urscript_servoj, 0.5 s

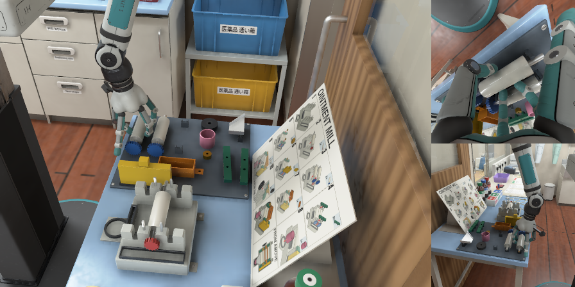R joints -12 67 133 5 -31 8, 349 52 31, 21 0 -98, 98 1 21, 45, tips 0 -30 147, 111 -36 131, 18 25 146, -18 25 146, -111 -36 131. Torso joints 929. Base. Camera 617 -831 776, -4 75 -66, 100 8 4
servoj([-0.2106, 1.1665, 2.3170, 0.0789, -0.5484, 0.1335])
rq_move(182)
set_thumb([0.000, -0.030, 0.147])
set_index([0.111, -0.036, 0.131])
set_middle([0.018, 0.025, 0.146])
set_ring([-0.018, 0.025, 0.146])
set_little([-0.111, -0.036, 0.131])
set_torso([0.929])
set_base([0.000, 0.000, 0.0000])

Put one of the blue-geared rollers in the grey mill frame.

rq_move(196)
set_thumb([0.000, -0.028, 0.146])
set_index([0.113, -0.036, 0.129])
set_middle([0.015, 0.020, 0.146])
set_ring([-0.016, 0.021, 0.147])
set_little([-0.113, -0.036, 0.129])
